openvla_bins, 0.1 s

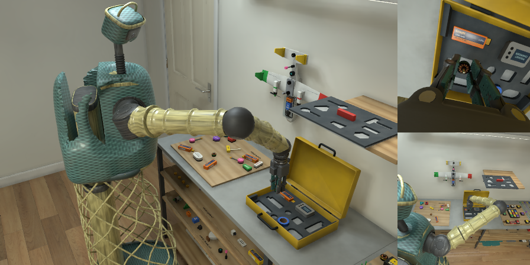R 387 269 1831, 2 89 46, 51 39 -77, 25. Base. Camera 1188, -2 -89 -46

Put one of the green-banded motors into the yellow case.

133 135 116 128 128 128 0 128 128 128
